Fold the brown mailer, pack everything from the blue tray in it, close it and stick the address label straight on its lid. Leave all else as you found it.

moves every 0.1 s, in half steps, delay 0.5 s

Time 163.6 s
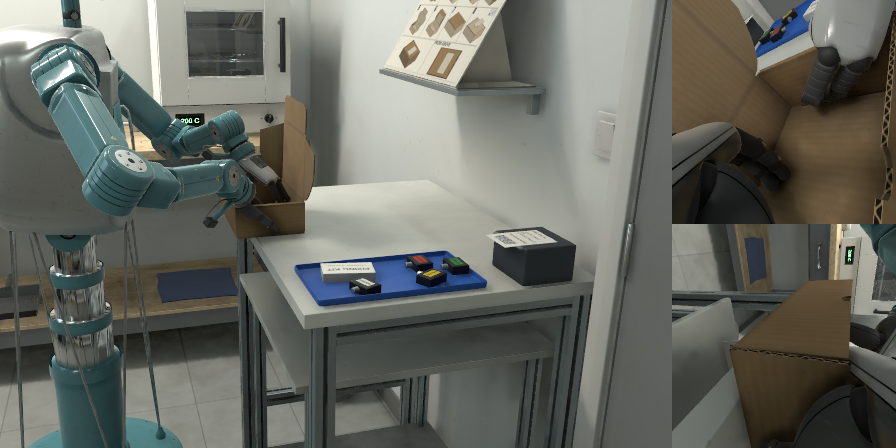C518 R466623638569569521471499596005t514531623i521550625m505552624e411574542 L457625669501600500408501539065t515493624i521413625m504413625e391595734

Ri499494498
hold
hold
R505514491499500494500t502505499i500496498
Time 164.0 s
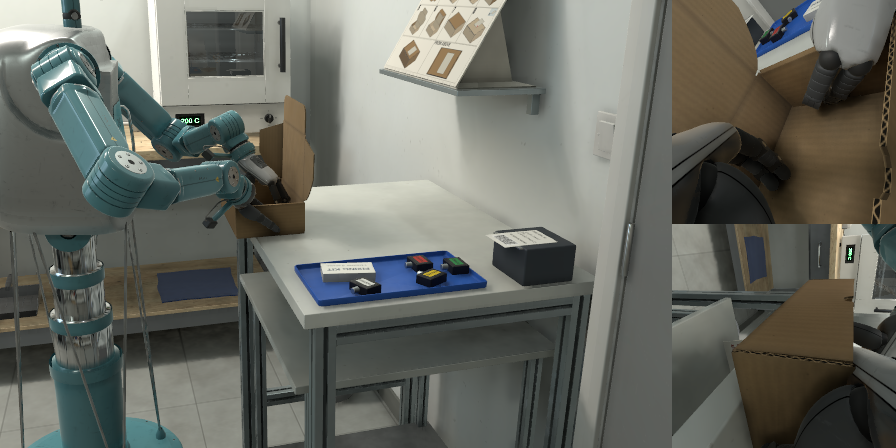C518 R465624638568570521472499596005t513530623i521550625m504552624e411575543 L457625669500600500408501539065t515493624i521413625m504413625e391595734

R507498489500500498500t501502500i500498500m500499500
R509486493499500506500t500499500i500499500m500500499
R509474495494500517500t500498500i500500499m500501499
R507460495492500527500t499496500i500502500m500500499
R503454495489500538500t499496500i500500498m500501499
R502446498486502546500t500494500i499504499m500506499
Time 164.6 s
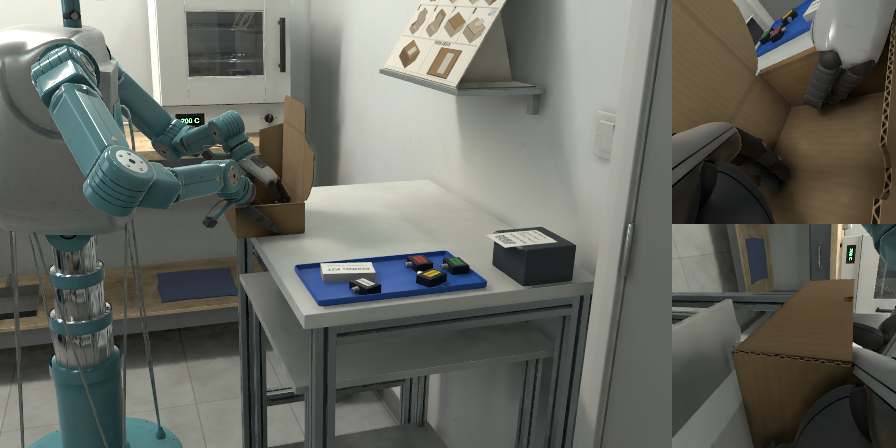C518 R465624638568571520472500596006t513531624i521551625m504552624e412574542 L457625669500600500408501539065t515493624i521413625m504413625e391595734

R502442498485506553500t501496500i499510498m500509499
R501444496487508552500t502499501i500512499m500510500
R503450490491512550500t501502501i500507500m500505501
R511464478498520547500t501504501i501502501
